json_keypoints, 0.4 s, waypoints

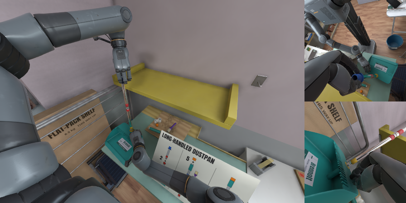R 450 339 918, 60 26 -76, 40 73 56, 0, tips 13 46 120, 24 52 125, 6 54 126, -13 47 121. L 479 408 1323, 25 26 -93, 62 70 36, 18, tips 16 -31 123, 25 -65 125, 6 -67 125, -14 -59 120. Head 29 38. Camera 123 39 1556, 69 38 -61, 48 -88 0
{"right": {"points": [377.5, 308.7, 1008.6, 446.0, 332.1, 912.3, 453.9, 346.6, 923.5], "thumb": [13.3, 46.4, 120.2], "index": [23.9, 52.4, 125.4], "middle": [5.6, 53.9, 126.4], "ring": [-12.6, 47.4, 121.2]}, "left": {"points": [448.7, 377.6, 1434.8, 490.7, 421.6, 1329.6, 466.8, 394.8, 1315.9], "thumb": [15.8, -31.3, 122.8], "index": [25.1, -65.1, 125.1], "middle": [5.6, -67.4, 125.1], "ring": [-13.7, -59.1, 120.5]}, "head": [0.504, 0.664]}

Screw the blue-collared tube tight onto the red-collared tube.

{"right": {"points": [380.9, 309.9, 998.6, 448.2, 331.8, 901.2, 456.3, 346.5, 912.1], "thumb": [16.6, 45.4, 121.0], "index": [23.7, 45.8, 123.6], "middle": [5.6, 48.1, 123.9], "ring": [-13.0, 47.3, 121.2]}, "left": {"points": [436.6, 410.5, 1432.0, 492.1, 413.5, 1325.0, 470.4, 412.1, 1316.3], "thumb": [22.8, -68.4, 104.8], "index": [23.1, -39.7, 114.0], "middle": [5.6, -52.0, 119.0], "ring": [-13.2, -59.0, 120.5]}}
